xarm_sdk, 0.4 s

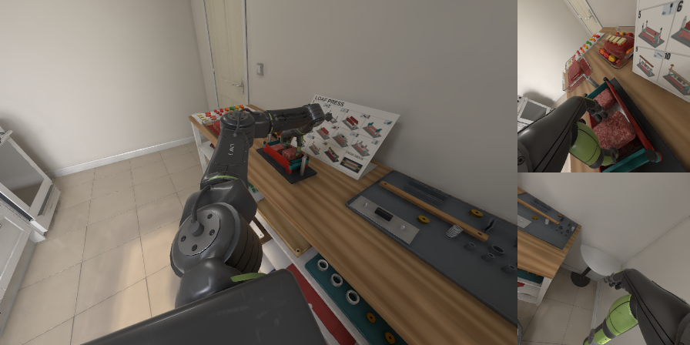R 281 -285 365, 0 0 -100, 100 0 0, 96, tips 15 -12 123, 21 106 124, 4 106 125, -13 107 122, -28 104 102. L 421 692 97, -1 1 -100, 17 -99 -1, 56, tips 15 -11 124, 24 -82 125, 7 -83 125, -10 -40 66, -21 -39 60. Base. Head 71 37. Camera 49 83 498, 26 75 -61, 94 -33 0
right.set_servo_cartesian([280.5, -285.2, 365.2, -179.9, 0.1, 90.0])
right.set_gripper_position(850)
right.move_thumb(15.0, -12.0, 123.1)
right.move_index(21.1, 105.6, 124.2)
right.move_middle(4.0, 106.3, 125.3)
right.move_ring(-12.5, 106.7, 121.6)
right.move_little(-28.1, 104.4, 102.2)
left.set_servo_cartesian([421.5, 692.4, 97.2, -179.6, 0.5, 9.6])
left.set_gripper_position(495)
left.move_thumb(15.5, -11.4, 124.2)
left.move_index(24.0, -81.8, 125.2)
left.move_middle(6.7, -82.9, 125.3)
left.move_ring(-10.0, -40.0, 66.0)
left.move_little(-21.0, -39.2, 59.6)
base.move(0.0, 0.0, 0.0)
head.move(70.9, 37.2)

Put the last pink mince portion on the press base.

right.set_servo_cartesian([280.6, -284.9, 365.3, -179.9, 0.0, 90.0])
right.move_thumb(14.9, -12.0, 123.1)
left.set_servo_cartesian([421.3, 692.8, 95.7, -179.6, 0.4, 9.6])
left.set_gripper_position(343)
left.move_thumb(15.6, -17.4, 124.3)
left.move_index(23.6, -77.4, 125.2)
left.move_middle(6.2, -78.1, 125.0)
left.move_ring(-10.0, -40.6, 64.8)
left.move_little(-20.9, -39.2, 58.6)
